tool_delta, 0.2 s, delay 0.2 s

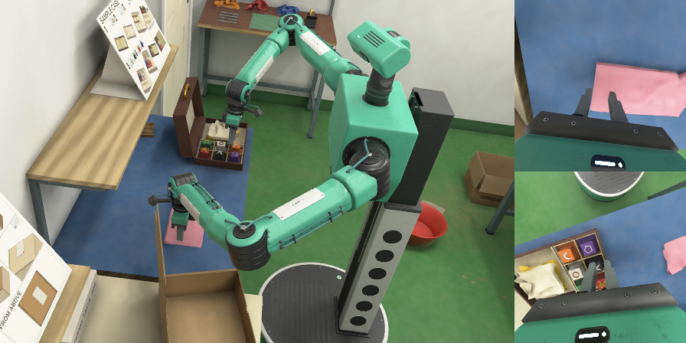R 39 1090 1609, -1 100 -7, -18 -7 -98, 16. L -101 1180 1169, 0 100 4, 6 -4 100, 32. Base. Camera 2007, 8 61 79, 99 -13 0

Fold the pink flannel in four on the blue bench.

R500493500502501496500 L500500514500500499500
